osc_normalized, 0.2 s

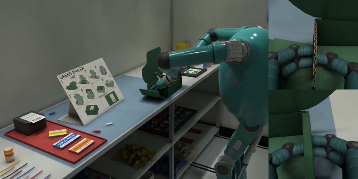R 575 -105 27, 70 -2 -71, 0 -100 3, 4, tips 0 -17 128, 12 4 130, -12 4 131. L 565 127 23, 75 0 -66, 1 -100 1, 0, tips 0 8 129, 12 -7 130, -12 -7 131. Base. Camera -391 1674 709, 54 -77 -34, -82 -56 -4

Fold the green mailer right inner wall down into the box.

[-0.007, 0.000, 0.029, -0.028, 0.129, -0.008, 1.00, 0.000, 0.000, 0.000, 0.000, 0.000, 0.000, 0.000, 0.000, 0.000, 0.000, 0.000, 0.000, 0.000, 0.000, 0.000, 1.00, 0.000, 0.000, 0.000, 0.000, 0.000, 0.000, 0.000, 0.000, 0.000, 0.000, 0.000, 0.000]
